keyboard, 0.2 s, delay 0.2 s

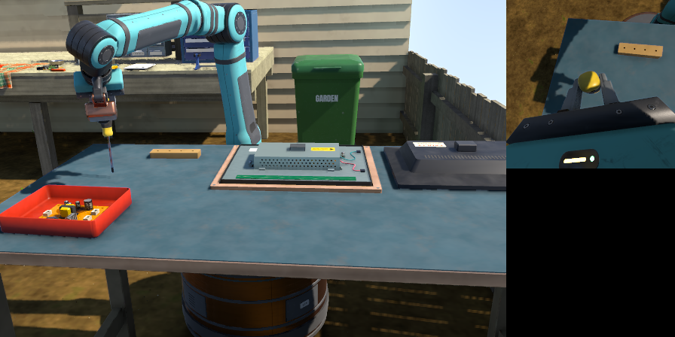R -395 256 1227, -16 76 62, 97 0 25, 32. Base. Camera 1296, -1 33 94, 100 4 0

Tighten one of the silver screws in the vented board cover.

> d1 r1 x32
